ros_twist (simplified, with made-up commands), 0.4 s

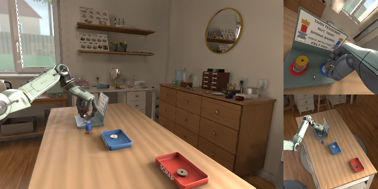R 398 563 63, 0 0 -100, 100 -1 0, 28, tips 20 33 149, 31 79 150, 8 79 150, -14 52 67. Base. Camera 698 -331 345, 0 98 -18, 100 0 2

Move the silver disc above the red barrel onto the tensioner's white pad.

twist: {linear: {x: 0.000, y: -0.002, z: -0.059}, angular: {x: 0.00, y: 0.00, z: 0.00}}
gripper: {position: 0.013}
thumb: {thumb_x: -0.002, thumb_y: -0.003, thumb_z: 0.000}
index: {index_x: 0.000, index_y: 0.000, index_z: 0.000}
middle: {middle_x: 0.000, middle_y: 0.000, middle_z: 0.000}
ring: {ring_x: 0.000, ring_y: 0.000, ring_z: 0.000}
cmd_vel: {linear: {x: 0.000, y: 0.000}, angular: {z: 0.000}}
